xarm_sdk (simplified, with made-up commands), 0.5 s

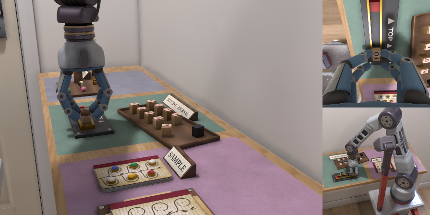R 574 296 46, -1 0 -100, 100 -1 -1, 16, tips 18 -15 146, 18 17 145, -18 20 147, -18 -21 147. Camera 488 -463 288, 31 90 -30, 95 -33 -1
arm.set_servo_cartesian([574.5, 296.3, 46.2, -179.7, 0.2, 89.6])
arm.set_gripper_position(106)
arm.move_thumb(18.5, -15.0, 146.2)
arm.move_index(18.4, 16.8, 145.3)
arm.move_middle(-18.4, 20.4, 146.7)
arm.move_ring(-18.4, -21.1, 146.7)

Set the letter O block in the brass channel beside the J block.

arm.set_servo_cartesian([574.5, 294.0, 36.8, -179.7, 0.2, 89.6])
arm.set_gripper_position(6)
arm.move_thumb(18.5, -9.1, 143.8)
arm.move_index(18.4, 10.3, 143.7)
arm.move_middle(-18.4, 20.7, 146.8)
arm.move_ring(-18.4, -20.5, 147.1)
